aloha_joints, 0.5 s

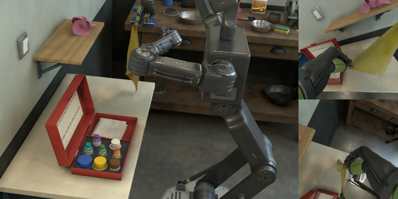R joints 149 52 -124 108 -68 95 -27, 433 -266 1195, 33 44 -84, -14 -85 -51, 0, tips 18 45 122, 23 58 125, 6 52 124, -10 43 56, -22 42 51. L joints 100 7 -89 123 54 -105 132, 392 -69 1072, 22 -25 -94, -95 -28 -15, 0, tips 16 -43 126, 26 -50 126, 8 -49 127, -10 -43 56, -22 -42 51. Torso joints 439. Base. Camera 210 1626 1965, 6 -84 -53, -99 -10 5
[1.743, 0.123, -1.556, 2.143, 0.944, -1.829, 2.304, 0.00, 0.016, -0.043, 0.126, 0.026, -0.050, 0.126, 0.008, -0.049, 0.127, -0.010, -0.043, 0.056, -0.022, -0.042, 0.051, 2.596, 0.905, -2.164, 1.884, -1.185, 1.658, -0.463, 0.00, 0.018, 0.045, 0.122, 0.023, 0.058, 0.125, 0.006, 0.052, 0.124, -0.010, 0.043, 0.056, -0.022, 0.042, 0.051, 0.439, 0.000, 0.000, 0.000]

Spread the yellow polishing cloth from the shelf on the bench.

[1.936, 0.046, -1.590, 2.034, 1.140, -1.755, 2.110, 0.00, 0.018, -0.070, 0.115, 0.020, -0.038, 0.120, 0.004, -0.036, 0.119, -0.010, -0.043, 0.056, -0.021, -0.041, 0.051, 2.600, 1.197, -2.131, 2.036, -1.287, 1.642, -0.440, 0.00, 0.018, 0.058, 0.116, 0.022, 0.048, 0.122, 0.006, 0.046, 0.120, -0.010, 0.043, 0.056, -0.021, 0.041, 0.051, 0.438, 0.000, 0.000, 0.000]
